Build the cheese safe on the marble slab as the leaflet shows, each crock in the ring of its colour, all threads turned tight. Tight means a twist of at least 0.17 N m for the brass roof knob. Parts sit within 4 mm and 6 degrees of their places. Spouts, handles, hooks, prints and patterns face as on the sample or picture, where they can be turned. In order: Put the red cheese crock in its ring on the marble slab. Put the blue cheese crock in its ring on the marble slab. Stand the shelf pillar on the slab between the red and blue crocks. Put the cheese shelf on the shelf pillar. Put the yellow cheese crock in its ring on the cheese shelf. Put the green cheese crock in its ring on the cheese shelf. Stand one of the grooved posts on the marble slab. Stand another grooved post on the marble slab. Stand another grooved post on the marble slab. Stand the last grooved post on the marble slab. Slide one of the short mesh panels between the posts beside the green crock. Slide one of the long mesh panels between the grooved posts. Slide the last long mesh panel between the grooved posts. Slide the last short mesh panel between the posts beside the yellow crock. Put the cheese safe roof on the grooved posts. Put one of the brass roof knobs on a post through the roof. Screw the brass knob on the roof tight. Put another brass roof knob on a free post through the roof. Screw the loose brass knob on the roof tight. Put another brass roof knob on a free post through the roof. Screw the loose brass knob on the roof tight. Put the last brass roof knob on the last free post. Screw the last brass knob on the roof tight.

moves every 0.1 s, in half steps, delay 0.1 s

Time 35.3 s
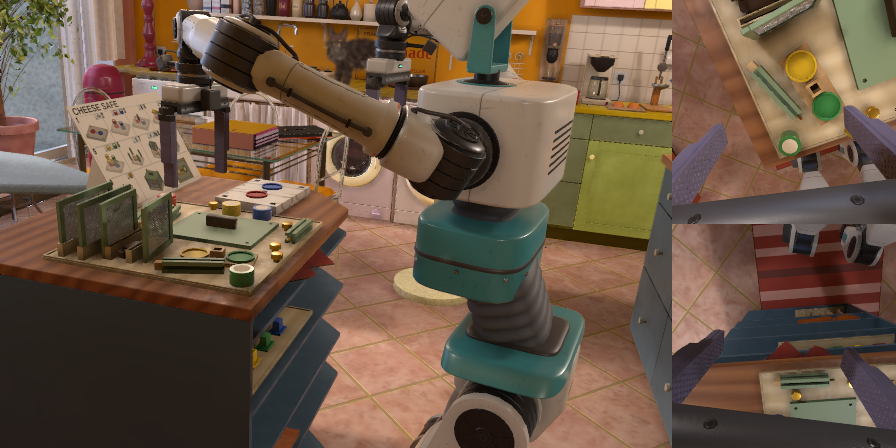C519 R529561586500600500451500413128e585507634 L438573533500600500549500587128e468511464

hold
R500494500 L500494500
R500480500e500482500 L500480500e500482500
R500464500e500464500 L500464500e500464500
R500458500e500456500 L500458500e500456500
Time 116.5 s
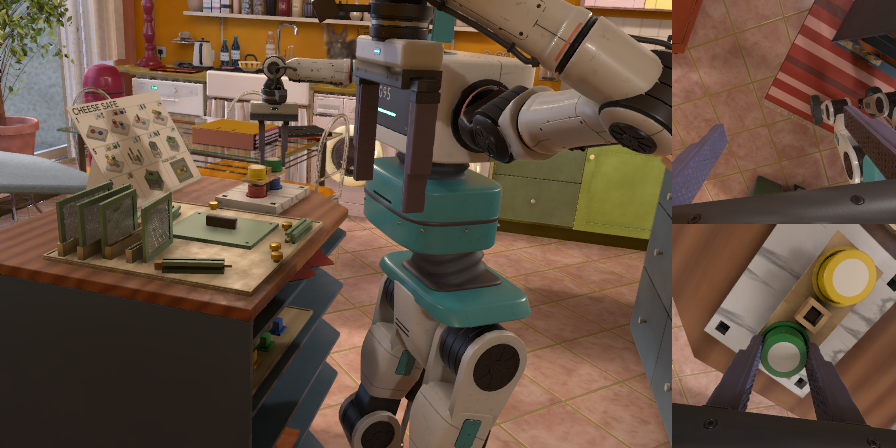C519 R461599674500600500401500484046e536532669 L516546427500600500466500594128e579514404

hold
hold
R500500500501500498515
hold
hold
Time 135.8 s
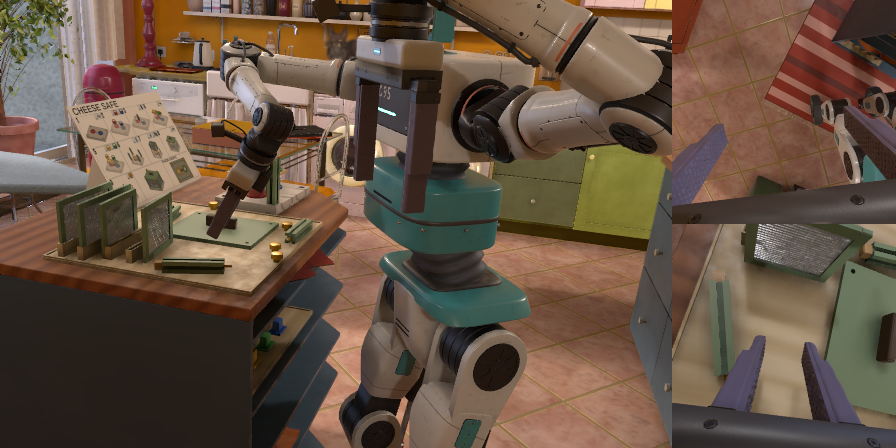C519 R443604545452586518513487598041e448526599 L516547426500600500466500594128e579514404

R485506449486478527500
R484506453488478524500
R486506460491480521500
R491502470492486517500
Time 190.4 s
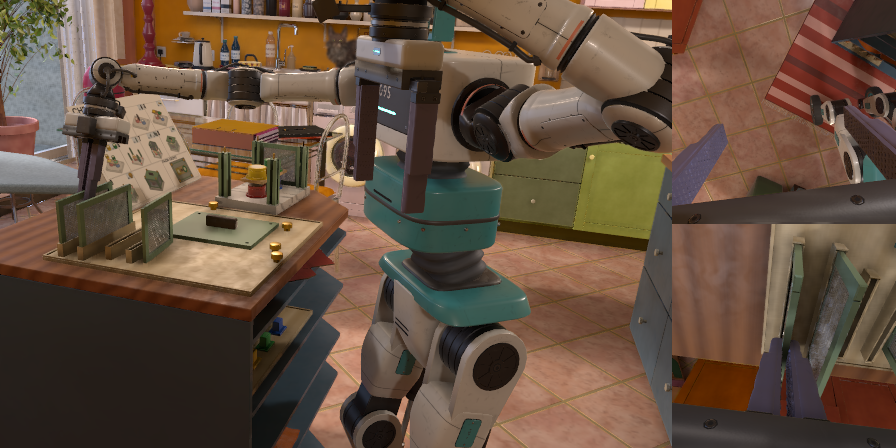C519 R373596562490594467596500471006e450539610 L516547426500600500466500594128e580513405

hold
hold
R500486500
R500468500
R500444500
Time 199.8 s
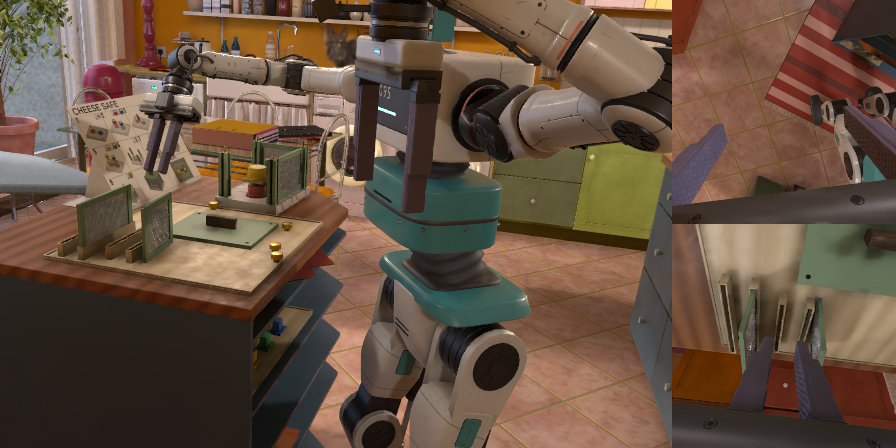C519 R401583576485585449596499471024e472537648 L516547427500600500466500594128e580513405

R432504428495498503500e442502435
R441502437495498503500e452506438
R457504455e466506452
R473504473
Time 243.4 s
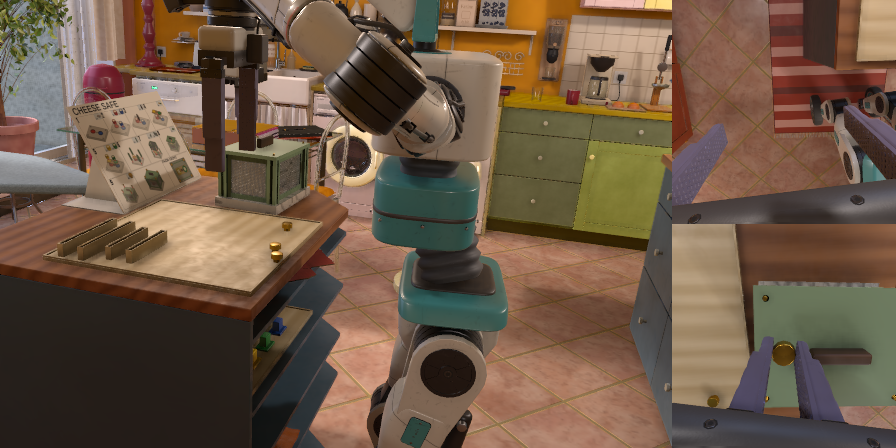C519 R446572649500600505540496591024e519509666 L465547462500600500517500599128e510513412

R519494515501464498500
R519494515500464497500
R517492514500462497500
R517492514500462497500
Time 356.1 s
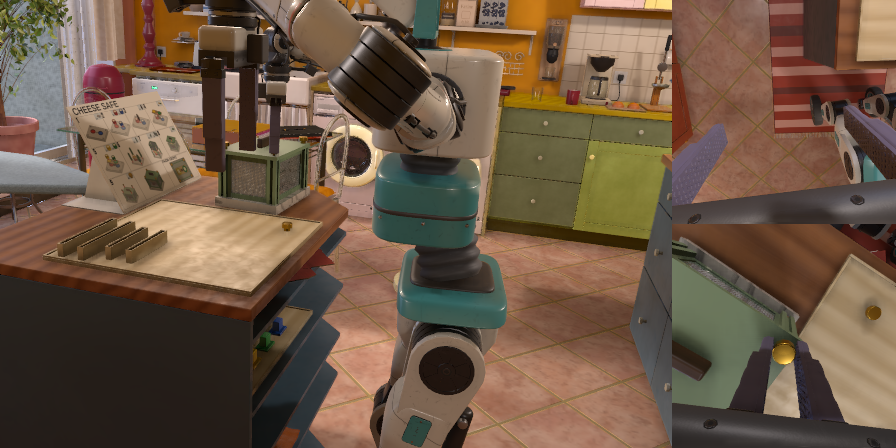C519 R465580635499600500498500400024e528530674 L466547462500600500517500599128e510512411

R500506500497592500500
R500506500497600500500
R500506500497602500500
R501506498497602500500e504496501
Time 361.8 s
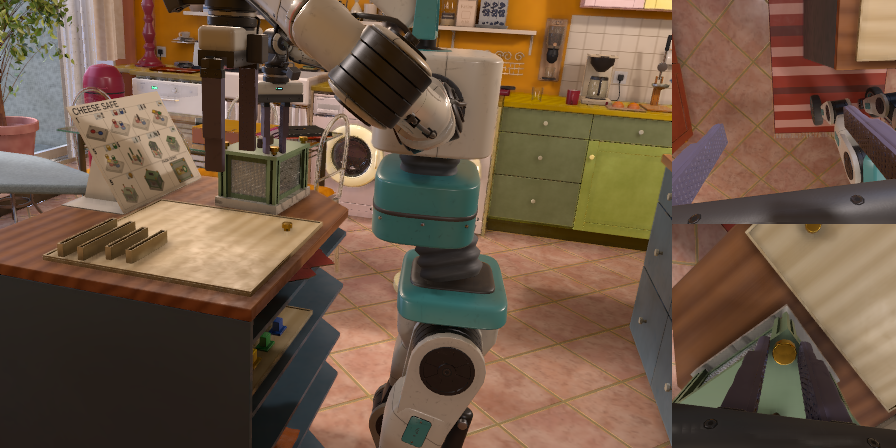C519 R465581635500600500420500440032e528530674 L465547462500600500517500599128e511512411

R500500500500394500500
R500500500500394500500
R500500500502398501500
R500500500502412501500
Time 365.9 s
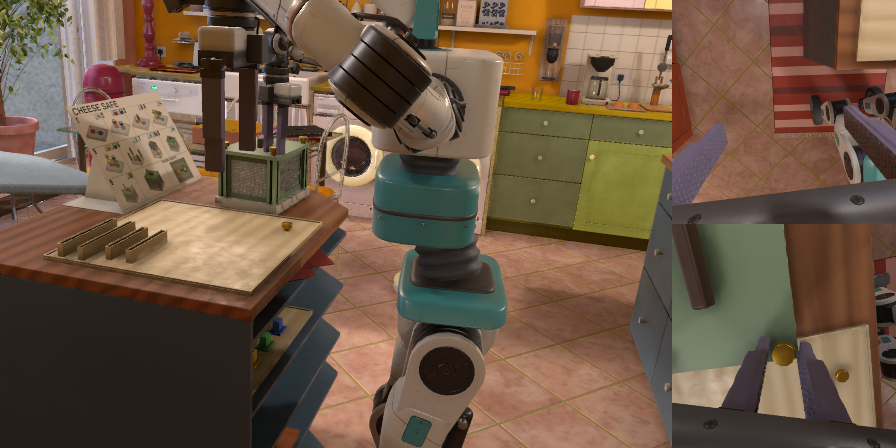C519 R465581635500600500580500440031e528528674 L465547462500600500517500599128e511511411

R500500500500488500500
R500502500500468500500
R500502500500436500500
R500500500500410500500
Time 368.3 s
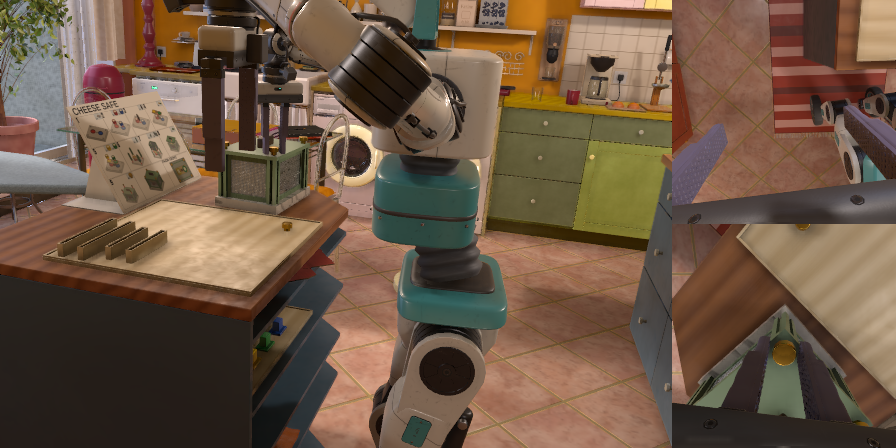C519 R465581635500600500415500448031e528530674 L465547462500600500517500599128e511511411

R502500501500394500500
R500500500500394500500
R500500500500394500500e497498497
R500500500500398500500
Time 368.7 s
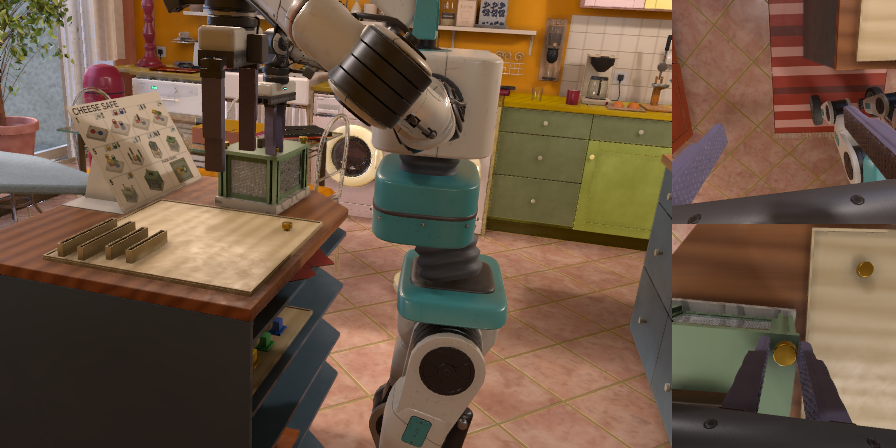C519 R465581635500600500479500402031e528530674 L465547462500600500517500599128e511511411

R500500500500412500500
R500500500500434500496
R500500500500484500500
R500500500500534500500
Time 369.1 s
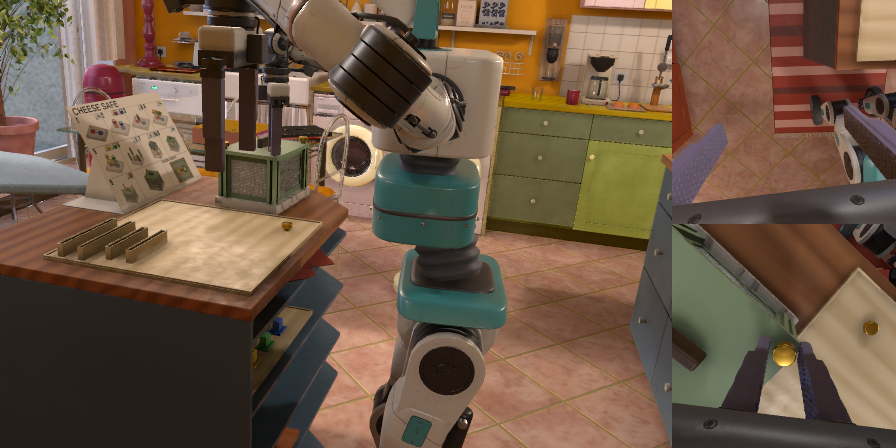C519 R465581635500600499523499403031e528531674 L465547462500600500517500599128e511511411

R500500500500572500500
R500500500500596500496e500492500 Le499500502
R500500500500606500500
R500500500500608500496
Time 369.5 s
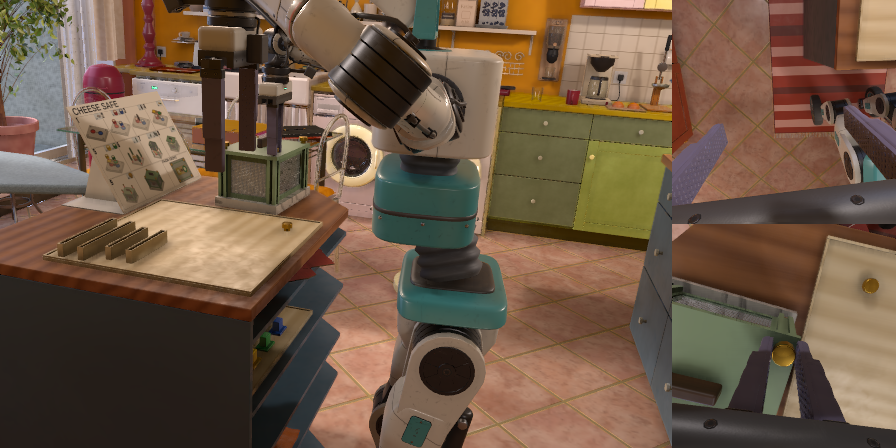C519 R465581635500600500458500409025e528530674 L465547462500600500517500599128e511512411

R500500500500606500500
R500500500500606500496
R500500500500608500500
R500500500500608500500e498496499
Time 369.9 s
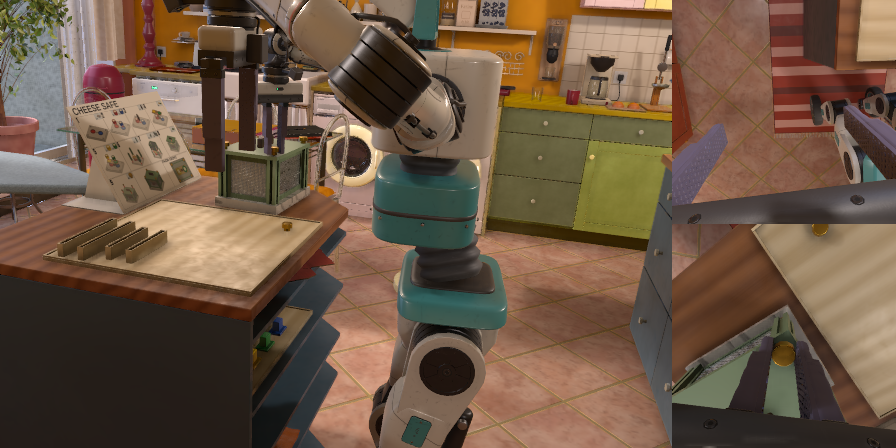C519 R465581635500600500409500460024e528530674 L465547462500600500517500599128e511512411

R502500501500606500500
R502500501500606500500
R502500501500608500500
R502500501500608500500e503492500
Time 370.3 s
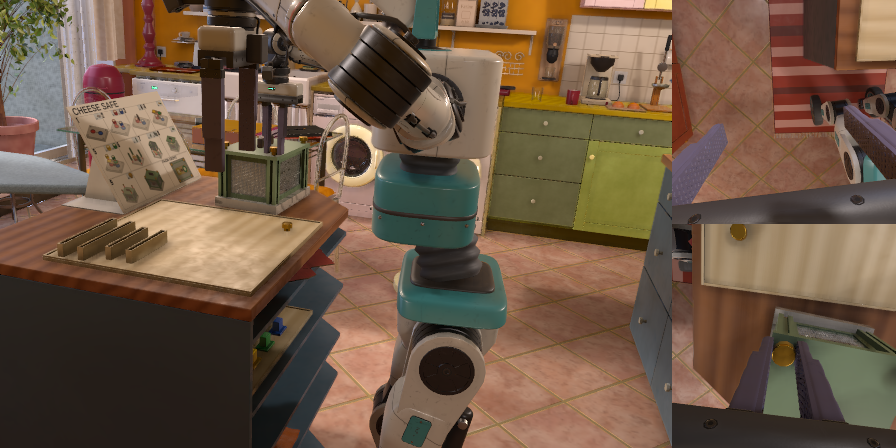C519 R465581635500600500413500549024e528530674 L465547462500600500517500599128e511511411

R502500501500606500500
R502500501500606500500
R502500501500608500500
R502500501500608500500
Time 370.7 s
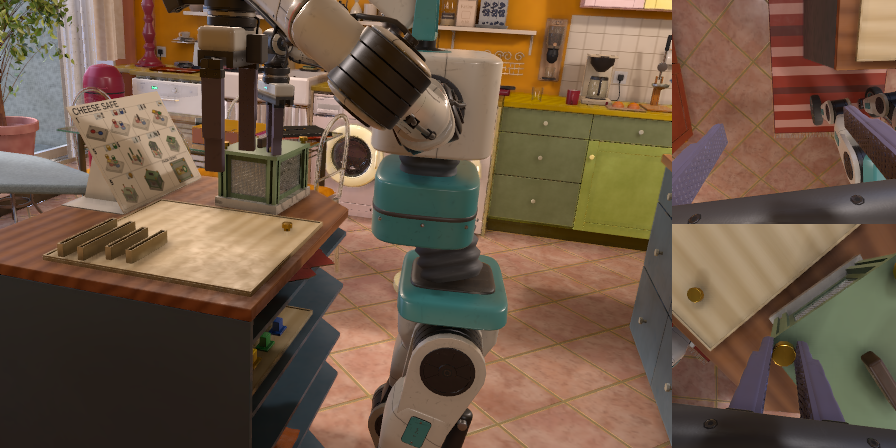C519 R465581635500600500466500594024e528529674 L465547462500600500517500599128e511512411

R503500500500606500500
R503500500501606498500
R501500498501608498500e500492500
R501500498501608498500
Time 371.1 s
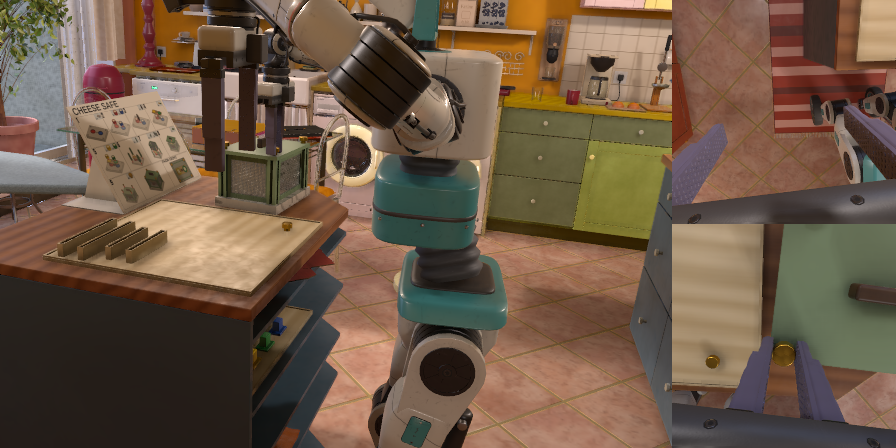C519 R465581635500600500555500583024e528529674 L465546462500600500517500599128e511512411

R501498498500606500500
R500498500500606500500
R500498500500606500500
R500498500500608500500
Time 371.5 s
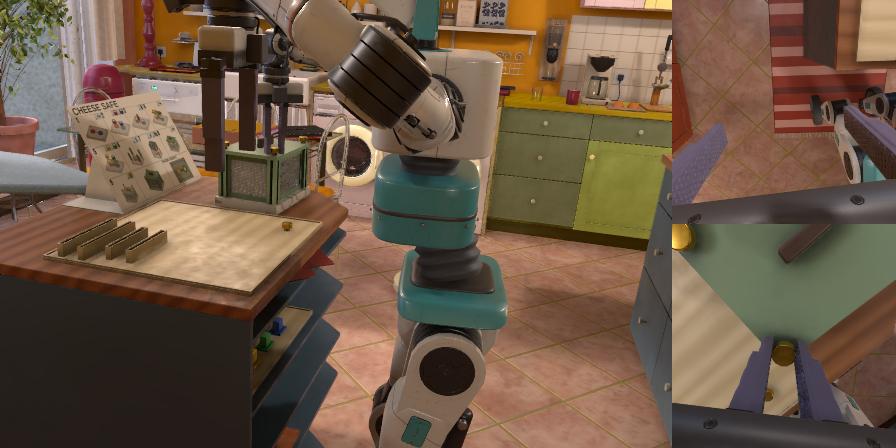C519 R465582635500600500599500517024e528529674 L465547462500600500517500599128e511512411

R500498500500608500500e498494499
R500498500500602500510
R500498500500574500507
R500498500500544500500
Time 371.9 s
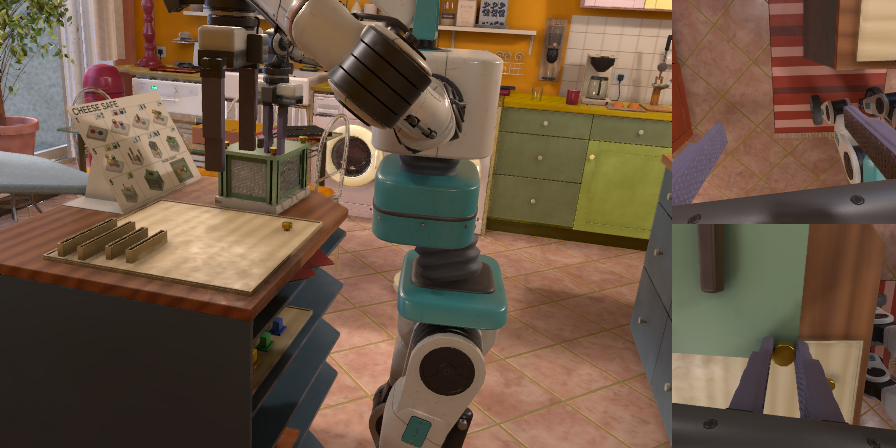C519 R465582635500600500585500448024e528528674 L465547462500600500517500599128e511512411

R500498500500520500500
hold
hold
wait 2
R500502500500486500500
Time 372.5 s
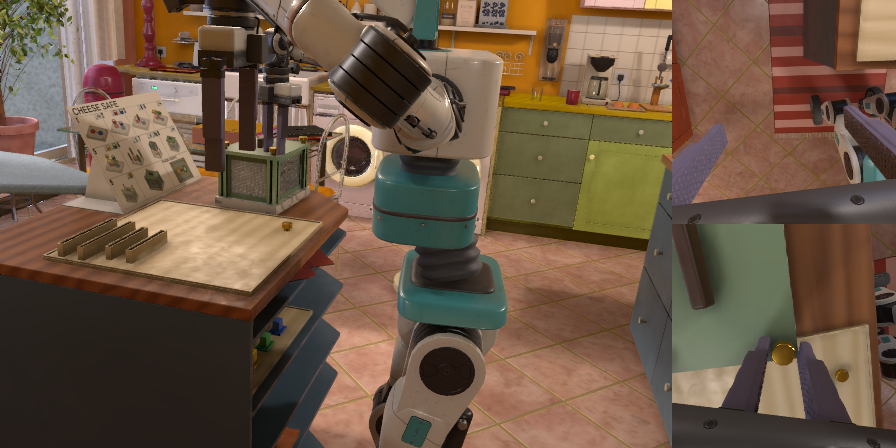C519 R465581635499600500580500440031e528528674 L465547462500600500517500599128e511512411

R500502500500468500500
R500500500500438500500
R500500500500410500500
R500500500500396500500e498496499
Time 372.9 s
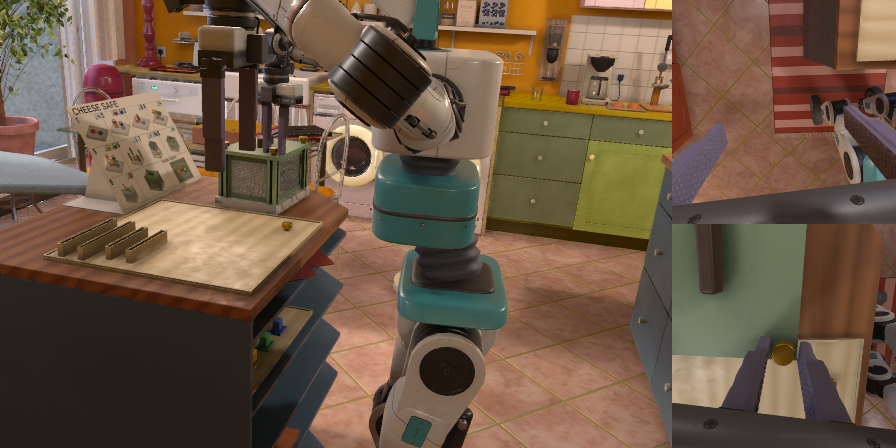C519 R465581635500600500596500472031e528529674 L465547462500600500517500599128e511512411

R500500500500394500500
R500500500500394500500
R500500500500394500500
R500500500502394501500
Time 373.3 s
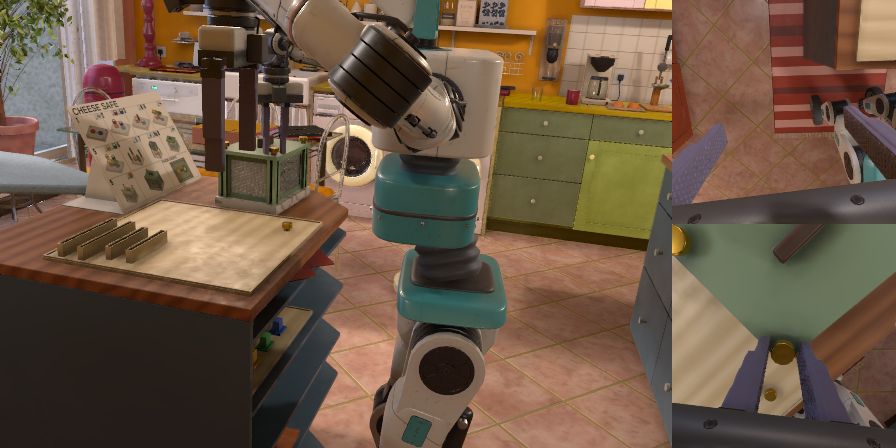C519 R466582635500600500586500551031e528529674 L465547462500600500517500599128e511511411

R500500500502394501500
R500500500500394500500e498498499
R500500500500394500500
R500500500500394500500
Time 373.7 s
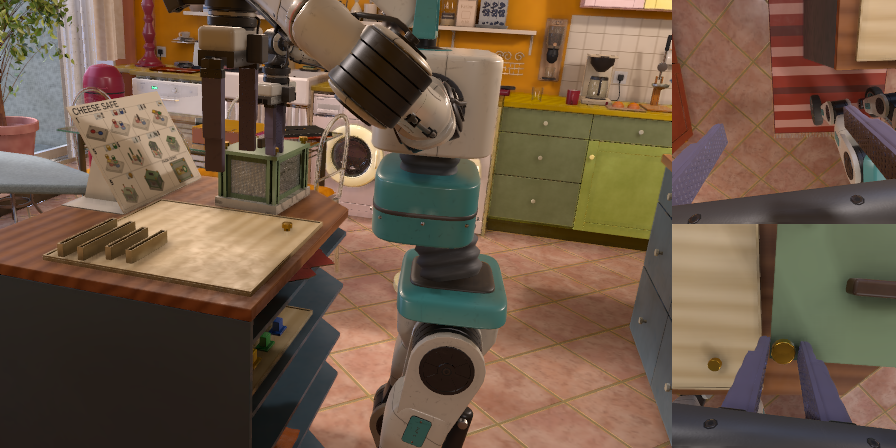C519 R465581635500600500522500598031e528529674 L465547462500600500517500599128e511511411

R500500500500394500500
R497500500500394500500
R500500500500394500500e498498499
R500500500500394500500
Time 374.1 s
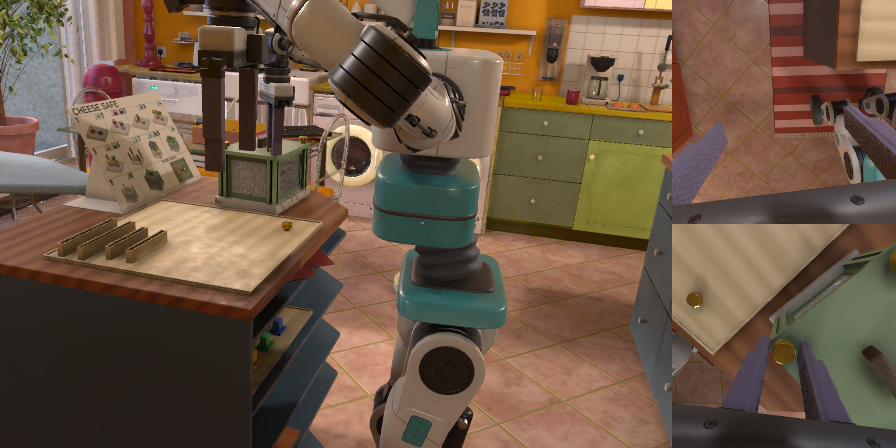C519 R465582635500600500444500583031e528529674 L465547462500600500517500599128e511511411

R500500500500394500500
R500500500500394500500
R500500500500394500500
R500500500500394500500e501496498
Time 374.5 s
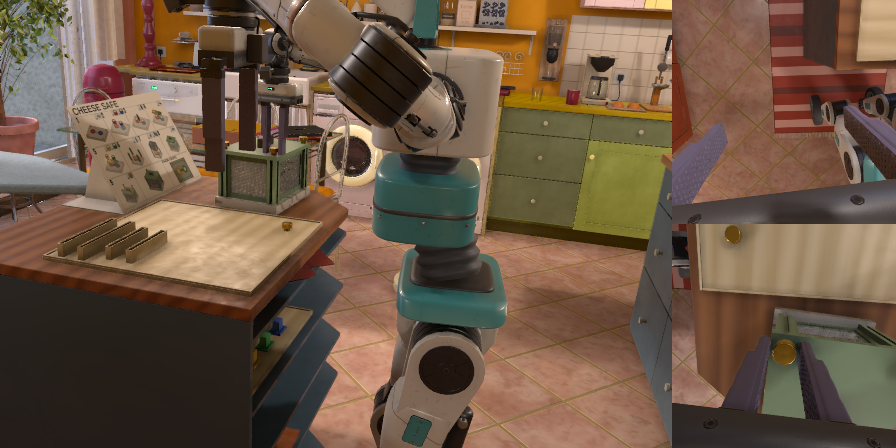C519 R465581635500600500401500516031e528530674 L465547462500600500517500599128e511511411

R500500500500394500500
R500498500500394500500
R500500500500394500500
R500502500500394500500
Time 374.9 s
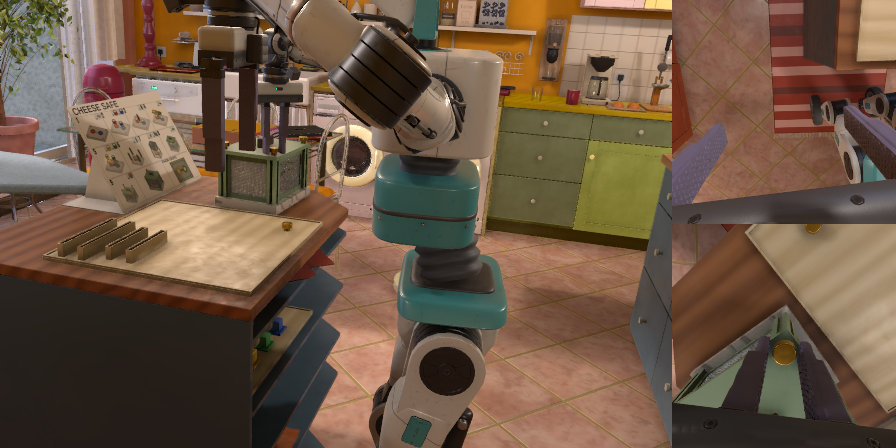C519 R465581635500600500421500439031e528530674 L465547462500600500517500599128e511512411

R500500500502394501500
R500498500502394501500e498498499
R502500501501398498500
R500500500501412498500
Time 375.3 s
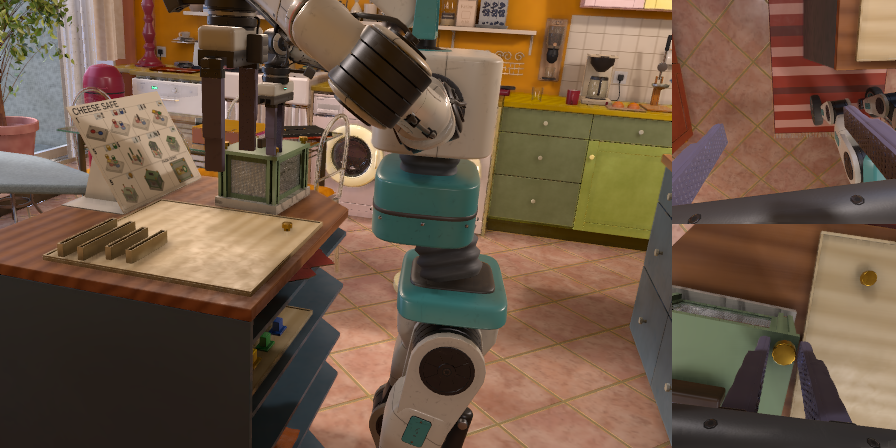C519 R465581635500600500480500402031e528530674 L465546462500600500517500599128e511511411

R500500500500434500496
R500500500500484500500
R500500500500534500500
R500500500500572500500e502494501 Le499500502
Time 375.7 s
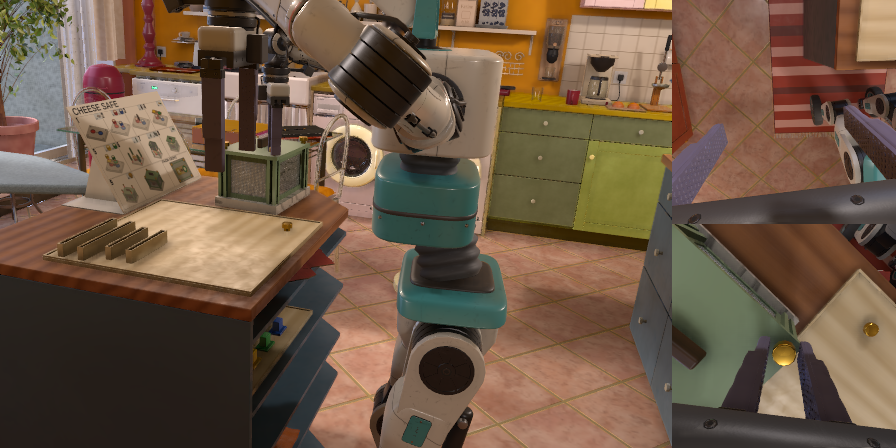C519 R465581635500600500524500403031e527531674 L465547462500600500517500599128e511511411

R500500500500596500496
R500500500500606500500
R500500500500608500496
R500500500500606500500
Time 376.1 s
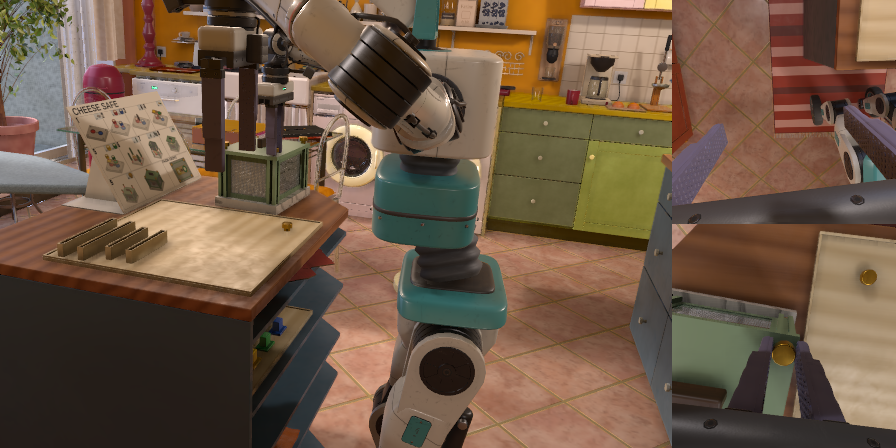C519 R465581635500600500449500414025e527530674 L465547462500600500517500599128e511512411

R500500500500606500496
R500500500499608502500e504494501
R502500501500608500500
R502500501500606500500
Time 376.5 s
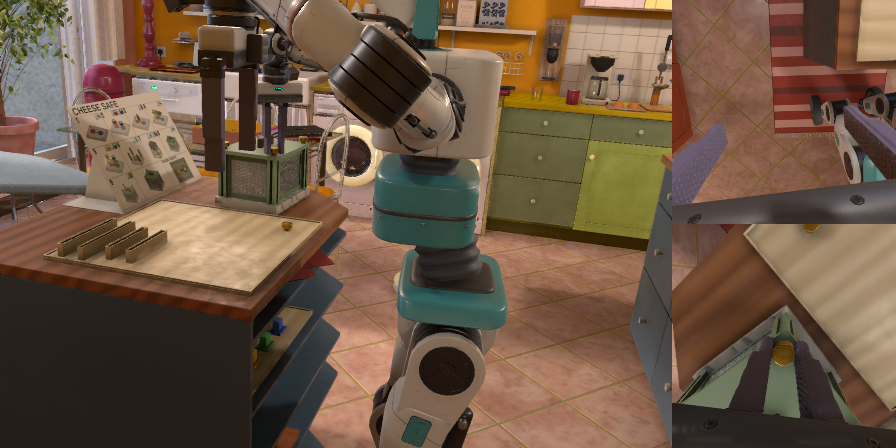C519 R465581635500600500402500479024e528530674 L465546462500600500517500599128e511511411

R500500500500606500500
R502500501500608500500
R502500501502608501500e503494500
R502500501502606501500
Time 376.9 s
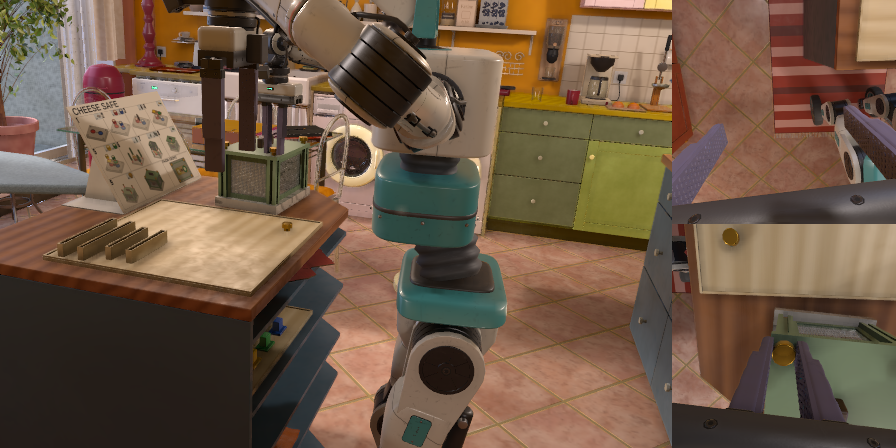C519 R465582635500600499418500557024e528529674 L465547462500600500517500599128e511511411

R502500501500606500500
R502500501500608500500
R503500500500608500500
R503500500500606500500e503492500
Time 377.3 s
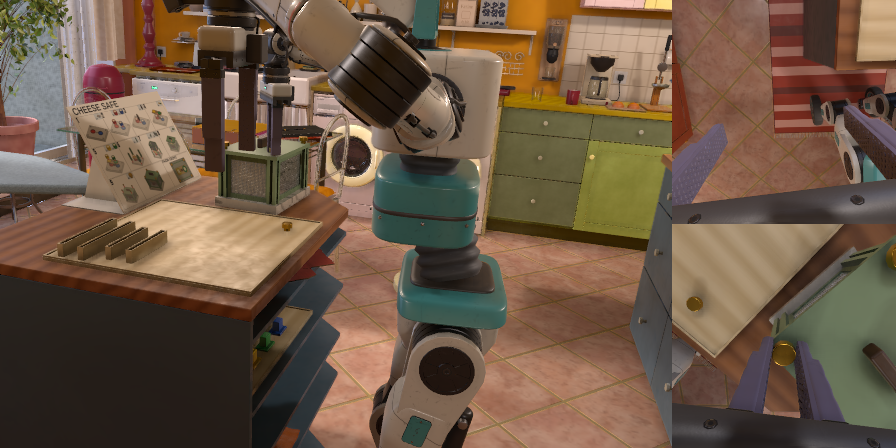C519 R465582635500600499486501599024e528530674 L465547462500600500517500599128e511511411

R503500500501606498500
R503500500501608498500
R501500498501606498500
R501498498500606500500
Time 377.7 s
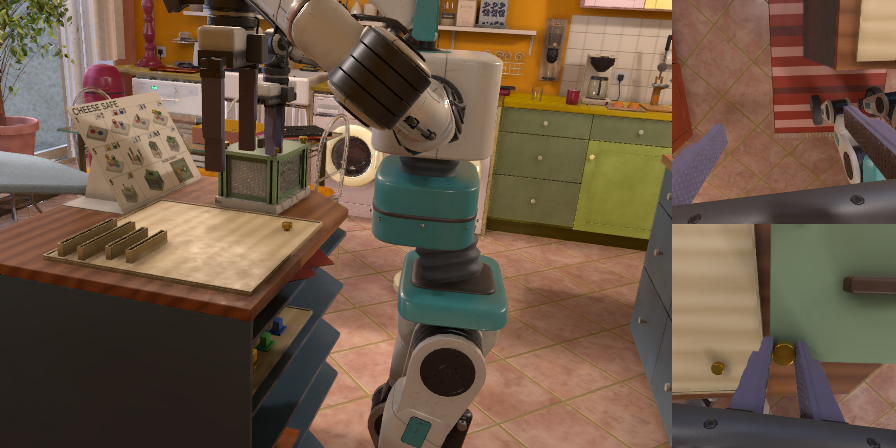C519 R465582635500600500563500578024e528529674 L465547462500600500517500599128e511512412

R501498498500608500500
R501498498498608499500
R501498498500606500500e500494500
R500498500500606500500
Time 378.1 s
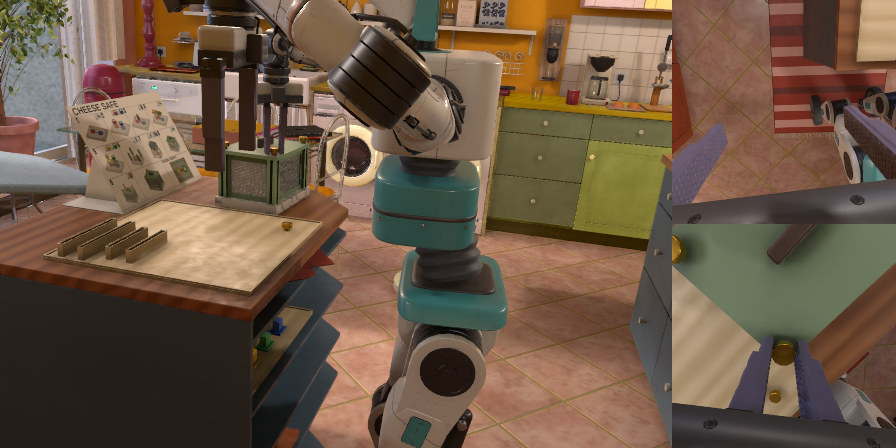C519 R465582635500600500599500517024e528529674 L465547462500600500517500599128e511512412

R500498500500602500510
R500498500500576500507
R500498500500544500500
R500498500500520500500
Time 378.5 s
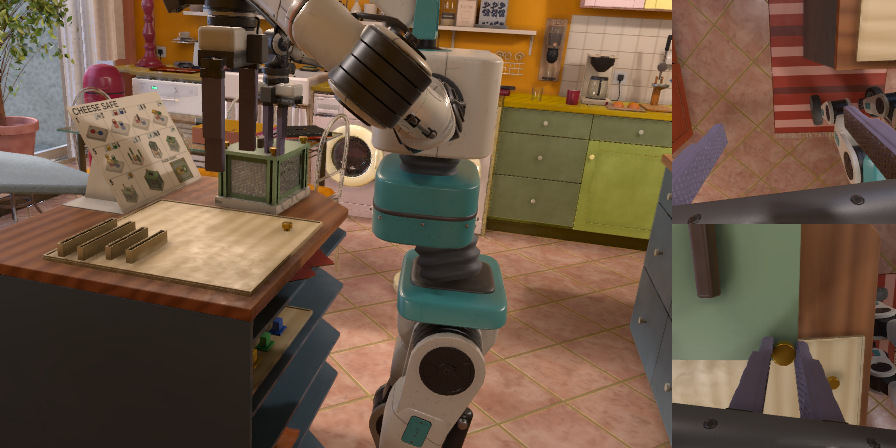C519 R465582635500600500583500445024e528528674 L465547462500600500517500599128e511512411

hold
hold
hold
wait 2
R500500500500486500500
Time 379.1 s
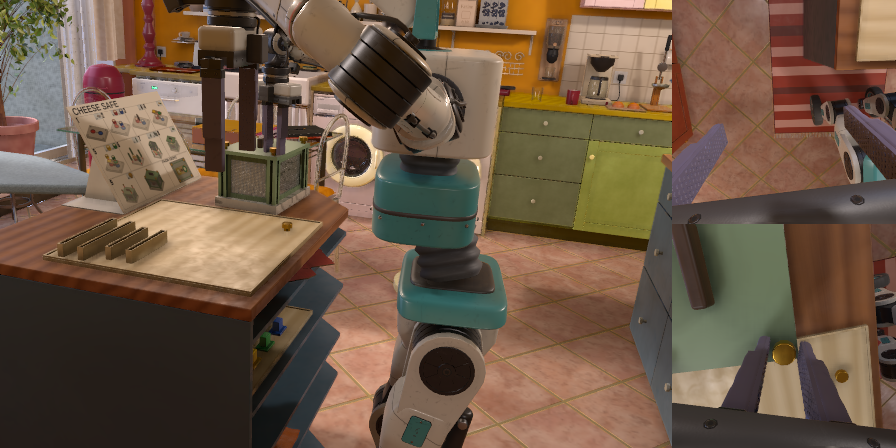C519 R465581635500600500580500441031e528528674 L465547462500600500517500599128e511512411

R500500500500468500500
R500500500500438500500
R500500500500408500500e498498499
R500502500500396500500
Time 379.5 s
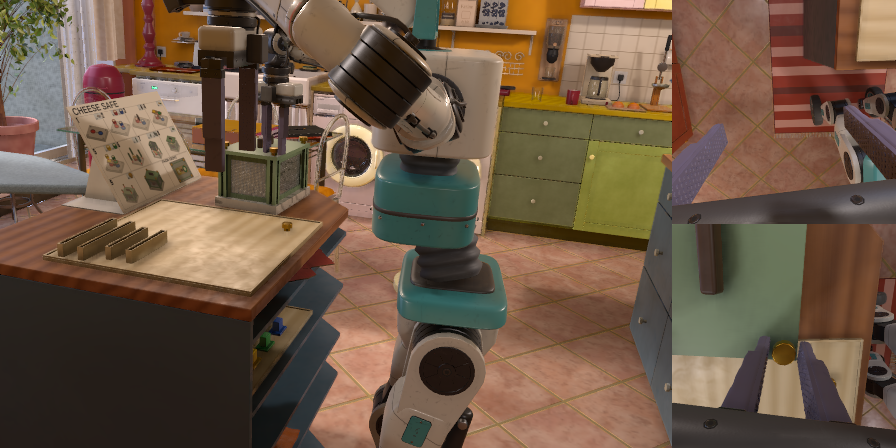C519 R465581635500600500596500473031e528528674 L465547462500600500517500599128e511511411

R500500500500394500500
R500500500500394500500
R498500499500394500500e498496499
R500500500500394500500
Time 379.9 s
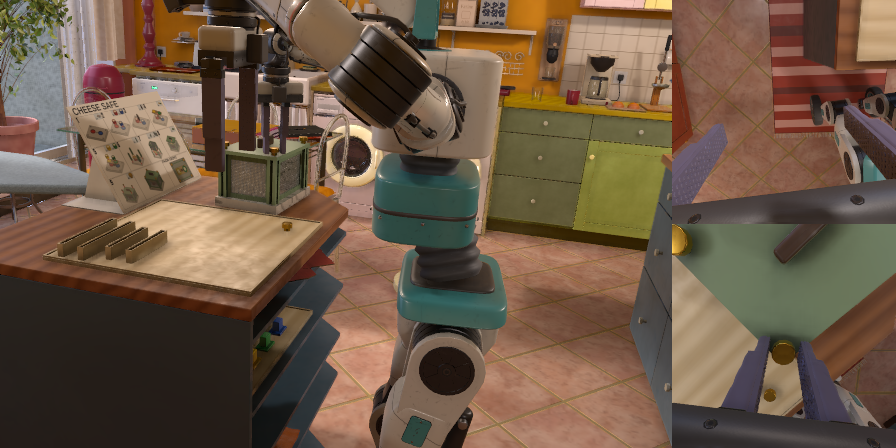C519 R465581635500600500586500551031e528528674 L465547462500600500517500599128e511512411

R500500500500394500500
R500500500500394500500
R500500500500394500500
R500500500500394500500
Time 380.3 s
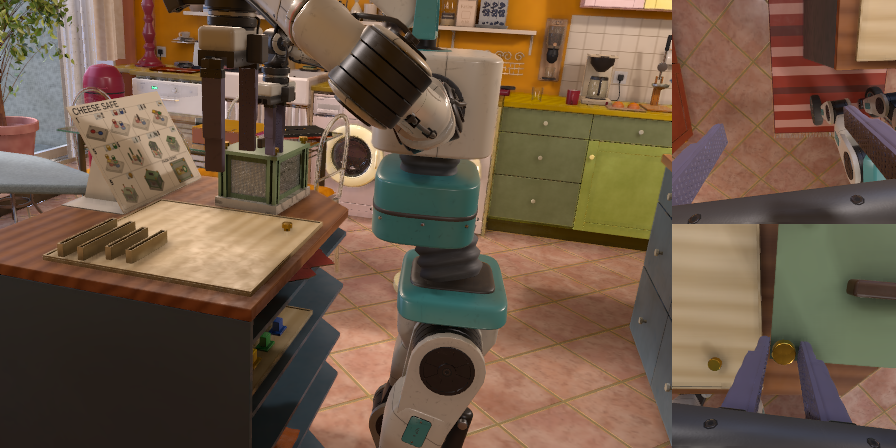C519 R465581635500600500522500598031e528529674 L465547462500600500517500599128e511512411

R500500500500394500500e500500500
R500500500500394500500
R500500500500394500500
R500500500500394500500
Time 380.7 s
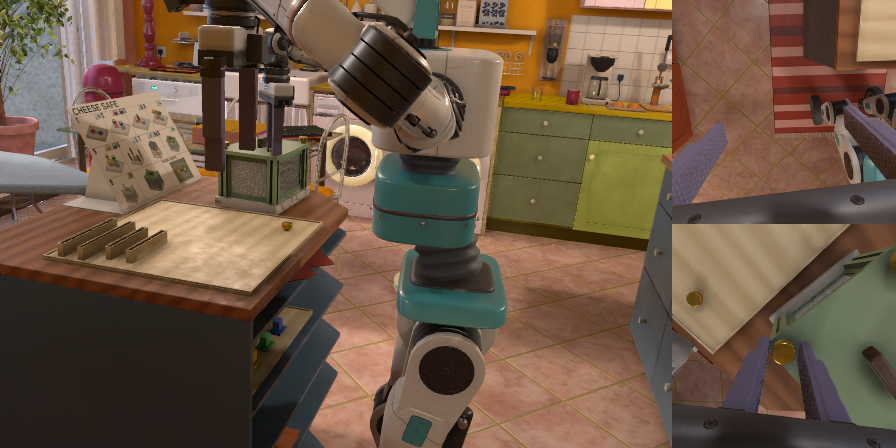C519 R465581635500600500444500583031e528530674 L465547462500600500517500599128e511511411

R500500500500394500500e504496501
R500500500500394500500
R500500500500394500500
R500500500500394500500
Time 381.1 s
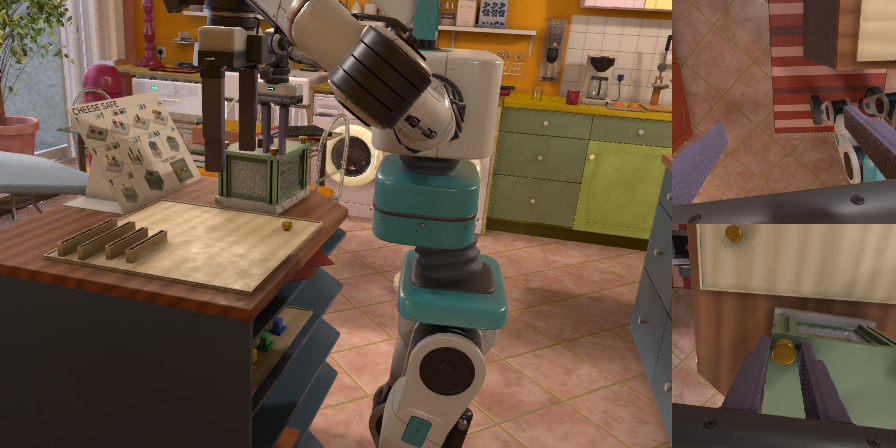C519 R465581635500600500401500516031e528530674 L465547462500600500517500599128e511512411

R500500500500394500500
R500500500500394500500
R500500500500394500500
R500500500500396500500e498498499
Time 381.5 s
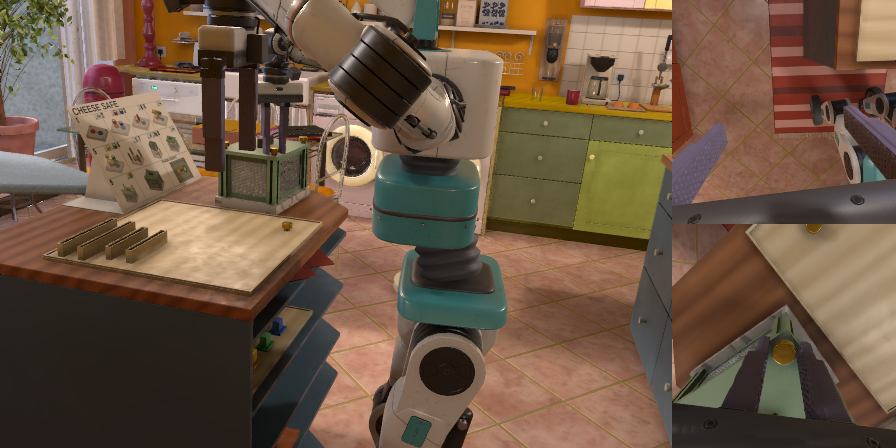C519 R465581635500600500415500447031e528530674 L465547462500600500517500599128e511512411

R500500500500396500500
R500500500500394500500
R500500500502396501500
R500500500502412501500
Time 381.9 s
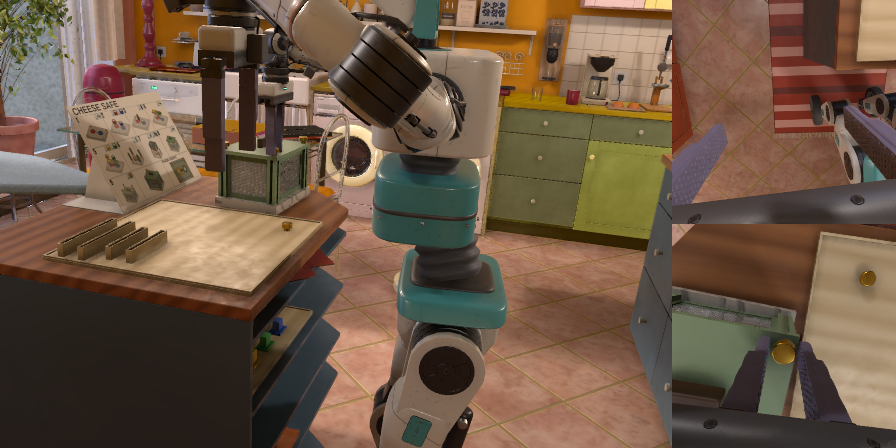C519 R465581635500600499489499401031e528531674 L465547462500600500517500599128e511511411

R502500501501436498496e500494500 Le499500502
R500500500501484498500
R500500500500532500500
R500500500500572500500
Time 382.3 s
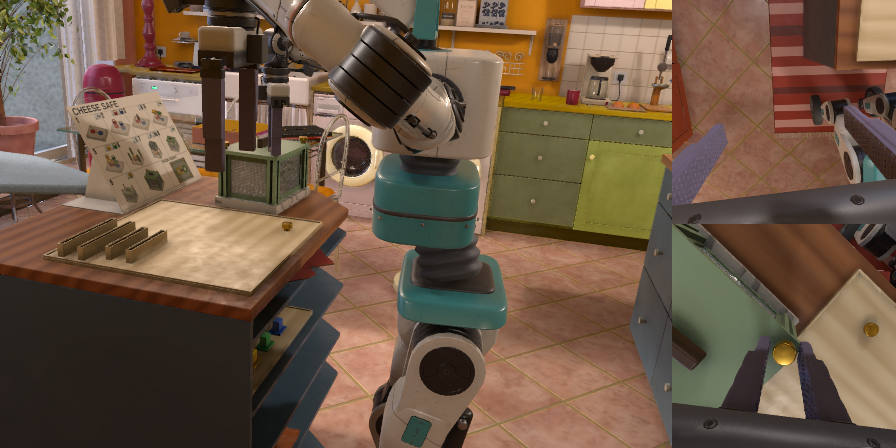C519 R465581635500600500519500402031e528530674 L465547462500600500517500599128e511512411

R500500500500596500500
R500500500500606500496
R500500500500608500500
R500500500500606500496
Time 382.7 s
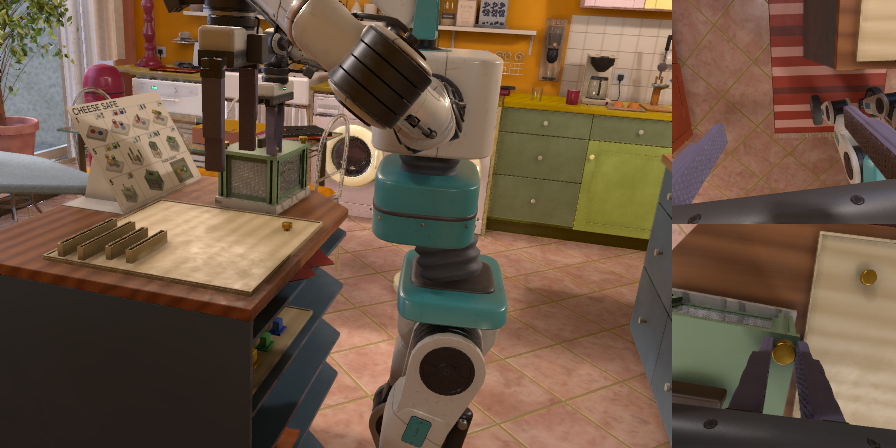C519 R465581635500600500449500414025e527530674 L465547462500600500517500599128e511512411

R500500500500606500500e504492501
R500500500500608500500
R500500500500608500500
R500500500500606500500
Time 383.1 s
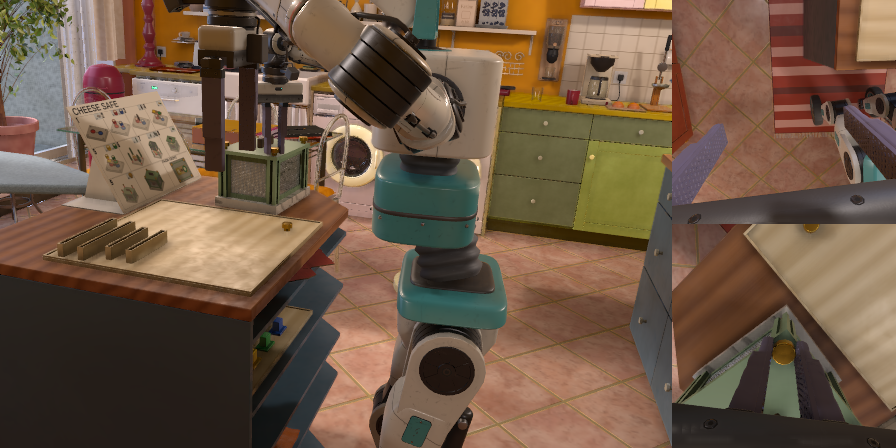C519 R465581635500600500405500469024e528529674 L465547462500600500517500599128e511511411

R500500500500606500500
R500500500502608501500
R500500500502608501500
R500500500500606500500e506494502
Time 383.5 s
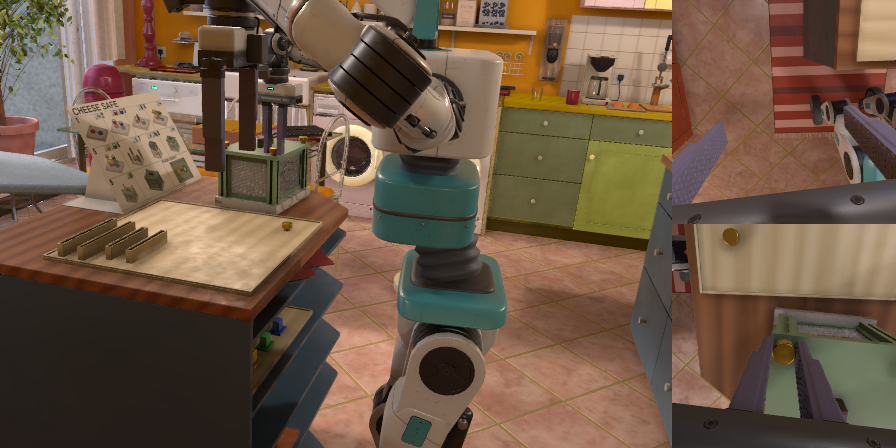C519 R465581635500600500418500557024e528530674 L465547462500600500517500599128e511511411

R500500500500606500500
R500500500500608500500
R500500500500608500500
R500500500500606500500
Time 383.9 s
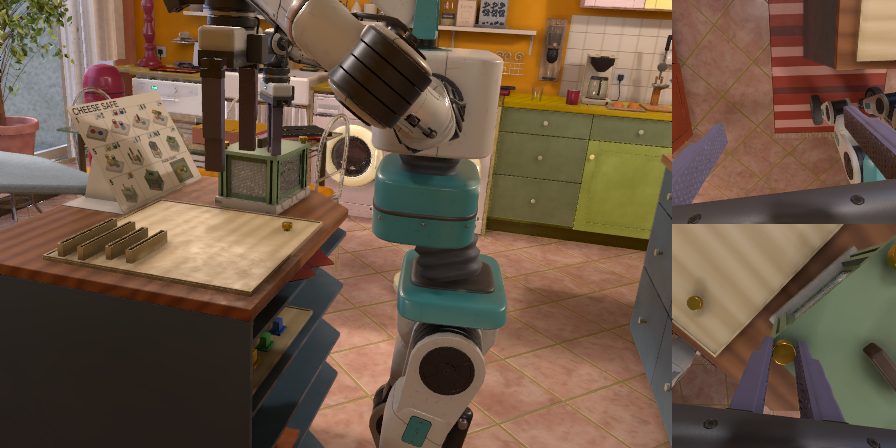C519 R465581635500600500486500599024e528529674 L465547462500600500517500599128e511511411

R500500500500606500500
R500500500500606500500e498494499
R500500500501608498500
R500500500501608498500
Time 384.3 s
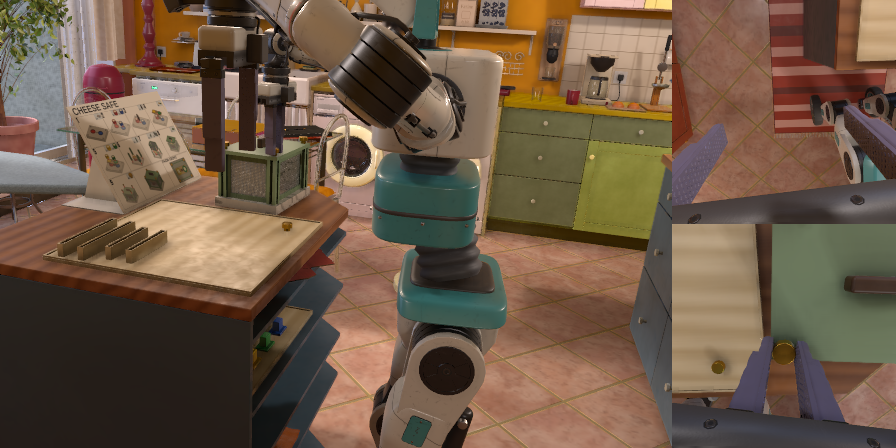C519 R465581635500600499554501584024e528529674 L465546462500600500517500599128e511511411

R502500501500606500500
R502500501500606500500
R502500501501608498500e498494499
R500500500501608498500
